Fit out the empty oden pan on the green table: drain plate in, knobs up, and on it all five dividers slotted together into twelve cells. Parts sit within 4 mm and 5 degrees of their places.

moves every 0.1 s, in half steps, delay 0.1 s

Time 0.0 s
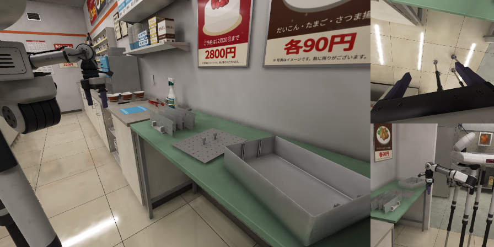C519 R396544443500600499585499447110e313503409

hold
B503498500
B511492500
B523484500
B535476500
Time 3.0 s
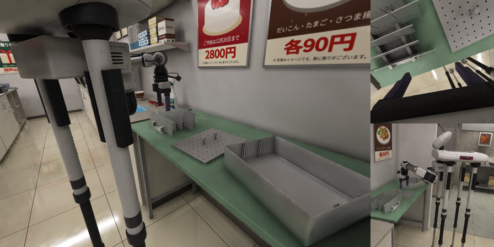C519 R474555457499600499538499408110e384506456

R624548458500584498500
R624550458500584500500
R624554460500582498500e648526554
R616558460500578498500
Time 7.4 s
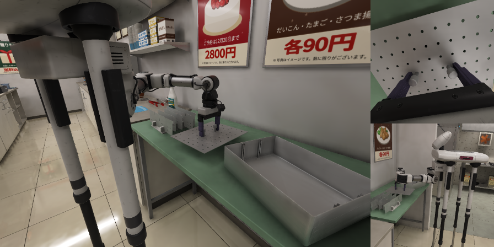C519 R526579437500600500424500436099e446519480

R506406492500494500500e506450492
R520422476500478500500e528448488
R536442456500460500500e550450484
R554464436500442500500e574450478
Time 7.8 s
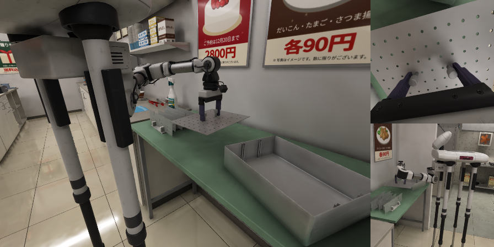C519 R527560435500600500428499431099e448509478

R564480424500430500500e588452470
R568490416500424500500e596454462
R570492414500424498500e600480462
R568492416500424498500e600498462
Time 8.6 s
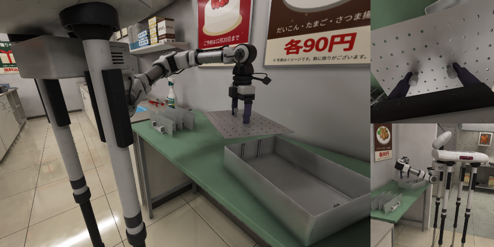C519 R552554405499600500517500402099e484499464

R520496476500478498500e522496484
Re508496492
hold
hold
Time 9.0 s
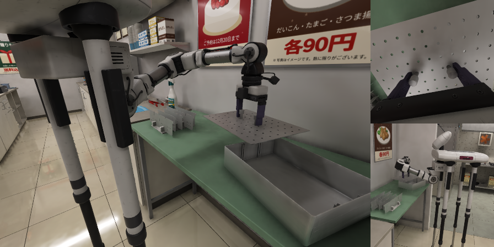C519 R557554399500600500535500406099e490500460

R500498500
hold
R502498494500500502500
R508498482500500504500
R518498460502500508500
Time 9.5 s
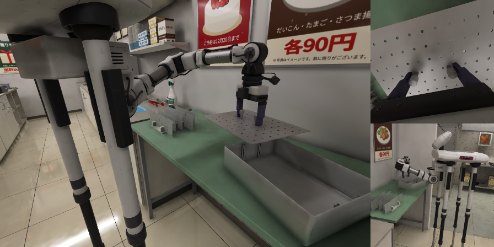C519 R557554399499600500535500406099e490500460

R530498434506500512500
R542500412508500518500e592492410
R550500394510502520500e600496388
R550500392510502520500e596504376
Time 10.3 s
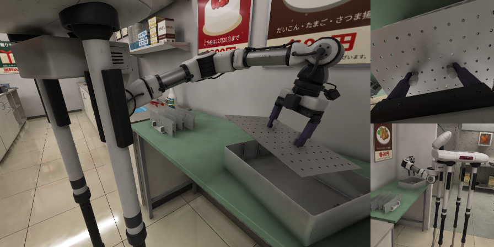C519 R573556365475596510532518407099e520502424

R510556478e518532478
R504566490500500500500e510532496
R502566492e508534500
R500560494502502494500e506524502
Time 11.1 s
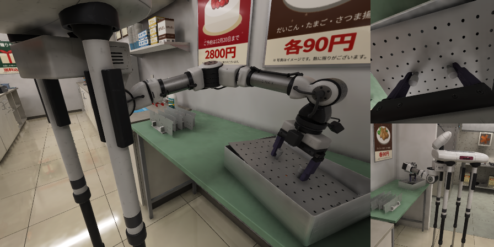C519 R574579360486598515532519407099e525511419

R500538502490502484500
R500534502480500488500
R500532502476500490500
R498528500480500494500
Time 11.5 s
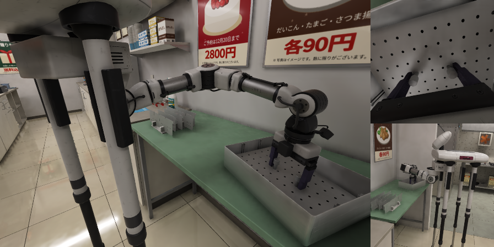C519 R574587360497600507533508406099e523513426

R498522500
R500514500496500500500
hold
hold
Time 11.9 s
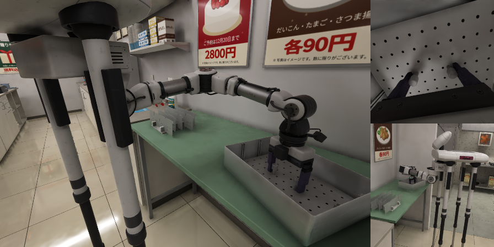C519 R574591360499600500532501405099e521518431

R500506500500500500511
hold
hold
hold
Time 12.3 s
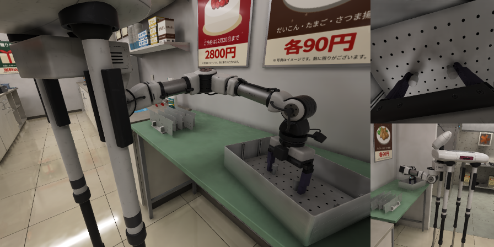C519 R574592360499600500532501405110e521518431

hold
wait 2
R500486500
R500464500e496476500
R500428500e492456500
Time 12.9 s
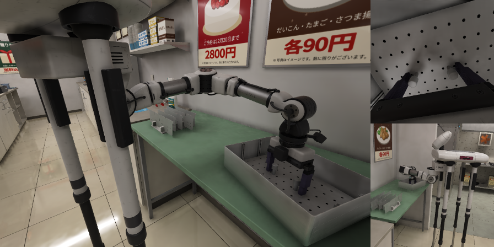C519 R574591360499600500532501405110e521518431

R498402500e490450500
R496396502e488448500
R492408510500504500500
R480432536500510500500
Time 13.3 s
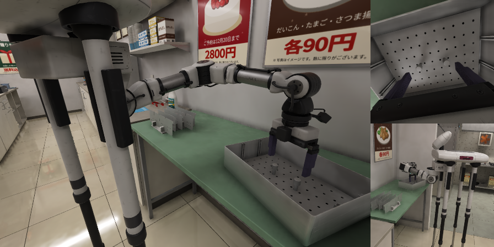C519 R574574360499600500533501405110e519509432

R462454566500516500460
R446478596500522500460e436488586
R434494612500528500460e420492596
R430502620500530502500e408500598
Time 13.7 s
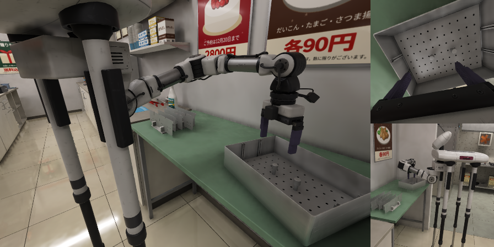C519 R567563372500600500523500403110e510504443

R428504622502530502460e402506592
R428504622502530502460e396512586
R428504622500530500460e388514578
R430506622500530500460e382518570
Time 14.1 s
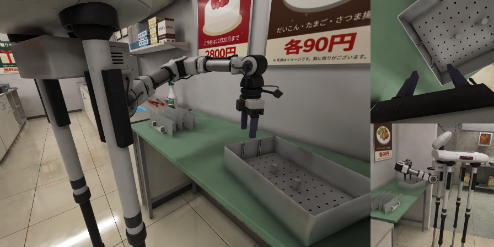C519 R553564396500600500502500400070e490504462

R430504622500530502500e380522560
R428504620502530502500e380522548
R428504620502528502500e376524540
R428504620500528500500e376522528
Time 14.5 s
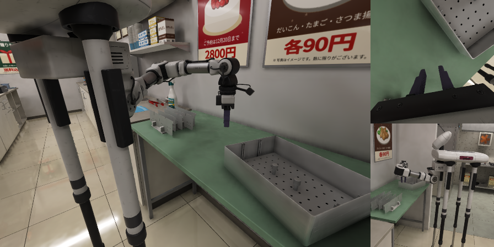C519 R539564421500600500481500402030e466508475

R428504622500530502500e376524520
R430502622500530500500e382526510
R430502620502530502500e392524502
R428504620502530502500e394524496
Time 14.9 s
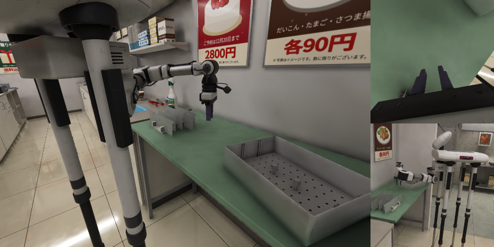C519 R525565445500600499461500408030e441514479

R428504620502530502500e404520490
R428502620500530500500e412522486
R428502620500530500500e426522484
R428502620500530500500e432514482
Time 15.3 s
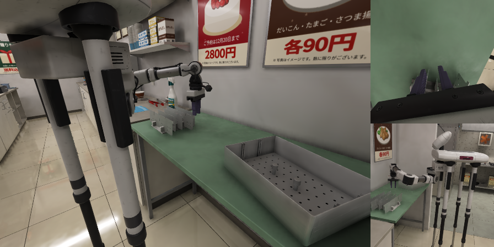C519 R511566469500600500442500418030e421519477

R430504620502530500500
R430502618502530502500
R432504614500528502500e468508488
R440502602500526500500e474506490
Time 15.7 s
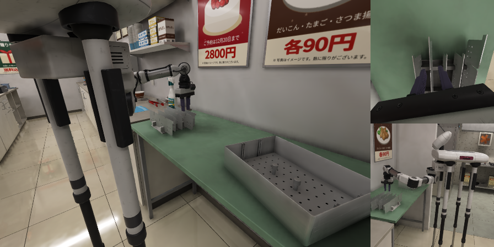C519 R496566494500600499427500432030e409522474

R448502586500522500500e486500494
R466500558502516500500
R478502536502508500500
R492500518502504500500
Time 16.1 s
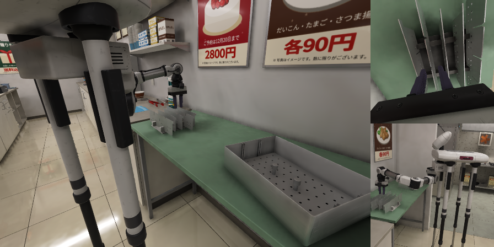C519 R486567511500600499417499444030e405523473

hold
R502500500
hold
hold
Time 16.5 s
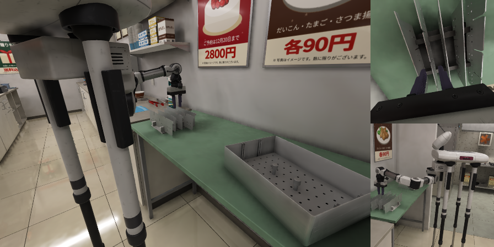C519 R485567514500600499416500446030e405523473

R500510496
R502522494
R504540490
R506550488
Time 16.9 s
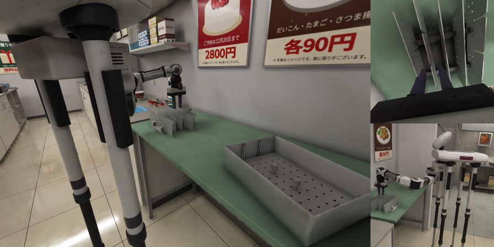C519 R485569513500600499416500445030e405524473

R504550488
R504540492
R502528496e500510500
R502520498e500502500
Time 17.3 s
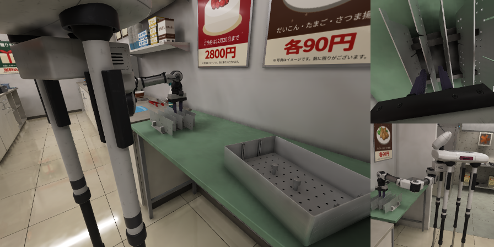C519 R486578511500600499416500445030e404529473

R500512500
hold
hold
R500500500500502500470
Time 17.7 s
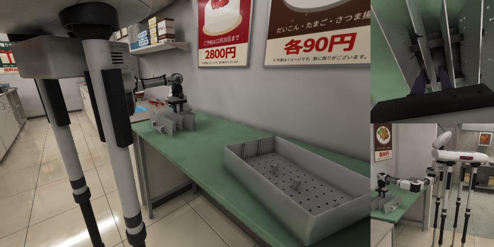C519 R486581511500600499416500445030e404530472

hold
hold
hold
hold
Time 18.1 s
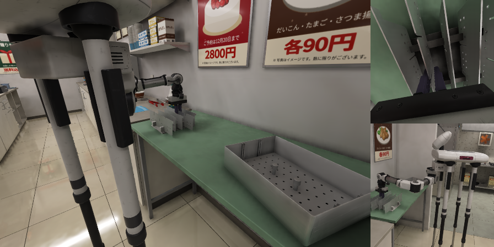C519 R486581511500600499416500446005e404530472

hold
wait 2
R500484500
R500468500
R500446500
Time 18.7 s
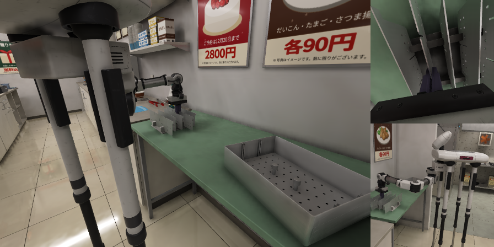C519 R486581511500600499416499446002e404530472

R500428498
R500408498e506448500
R500398498e506414494
R508406488e506418492
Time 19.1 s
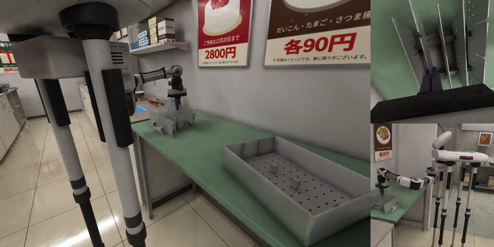C519 R486567511500600499416500446002e405523473

R518426472500502500500e514442496
R540454442500504500500e518470502
R556474416500504500500e524482506
R570488398500504500500e534484510
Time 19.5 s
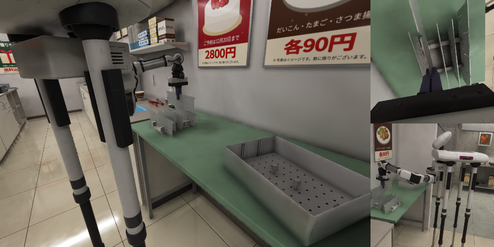C519 R490552505500600499415500447002e407511472

R574494390500506500500e542486512
R576498388500506500500e552486514
R576498388500506500500e560484514
R576498388498506500500e568484514
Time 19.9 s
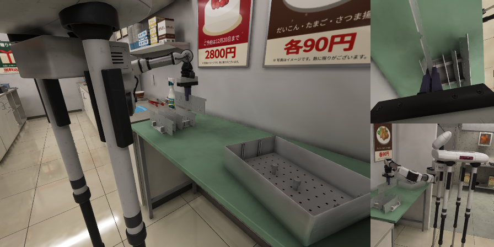C519 R504551483500600500414500450002e415508474

R576498388498506500500e576482512
R576498388500506500500e584478508
R576498388e594478504
R574498388500506500500e598482500
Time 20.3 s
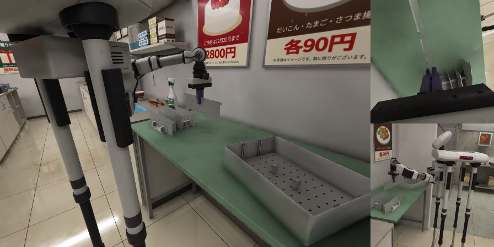C519 R519551461499600500412499453002e431504476

R576498388498506498500e606496498
R576498390498506498500
R576498388500506500500
R574496388500506500500
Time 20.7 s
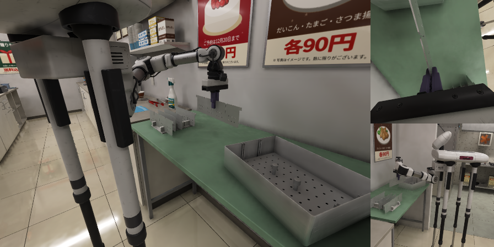C519 R534551438500600499410499456002e452502476

R574496388e614486462
R574496390498504498500e610486454
R574498388500506498500e610486444
R574498388500506500500e608490436
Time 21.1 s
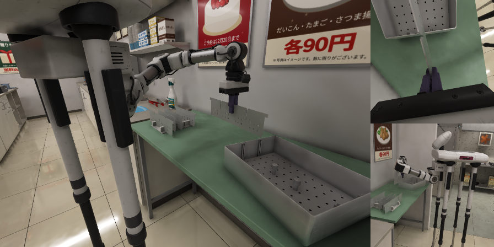C519 R549551415499600500409499459002e476500468

R574498388500506500500e606494428
R576496390e600496422
R576496388500506498500e594500416
R574496390500506498500e588502408
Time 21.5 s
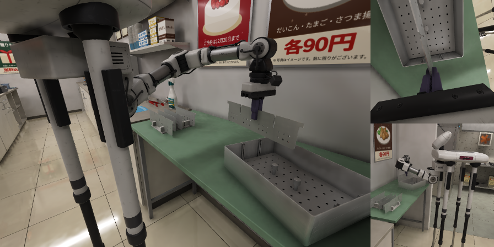C519 R564551393499600500407499462002e497498454

R572496392498506498500e580506404
R564496406498504500500e566508410
R554498422500504500500e550506422
R538498448
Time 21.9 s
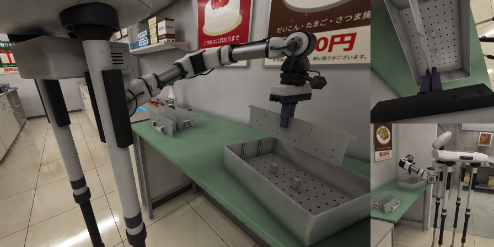C519 R578551371499600500406499466002e514499435

R524498468
R512496488
hold
hold
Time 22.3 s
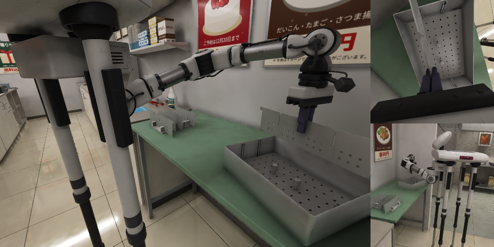C519 R583551363499600500406499467002e519500426

hold
R500498500
R500500500
R500510500
R500522502
